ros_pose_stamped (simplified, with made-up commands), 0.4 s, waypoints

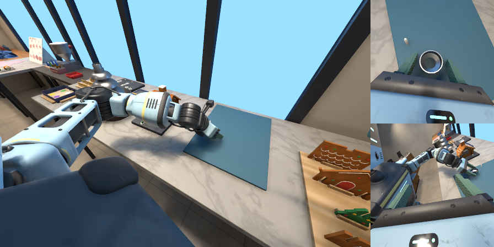R 465 -108 312, -27 94 -18, 93 22 -28, 110. L 610 223 38, 67 -19 -72, -26 -96 0, 71. Base. Camera 205 55 435, 58 50 -64, 65 -76 0
right_pose: {position: {x: 0.4654, y: -0.1077, z: 0.3117}, orientation: {x: -0.546, y: -0.541, z: -0.306, w: 0.562}}
right_gripper: {position: 0.1100}
left_pose: {position: {x: 0.6097, y: 0.2230, z: 0.0381}, orientation: {x: 0.919, y: -0.123, z: 0.372, w: 0.051}}
left_gripper: {position: 0.0709}
base: {forward: 0.0000, left: 0.0000, turn_left: 0.000}

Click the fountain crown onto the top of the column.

left_pose: {position: {x: 0.6107, y: 0.2223, z: 0.0373}, orientation: {x: 0.918, y: -0.123, z: 0.372, w: 0.051}}
left_gripper: {position: 0.0425}
base: {forward: -0.0002, left: 0.0002, turn_left: 0.000}
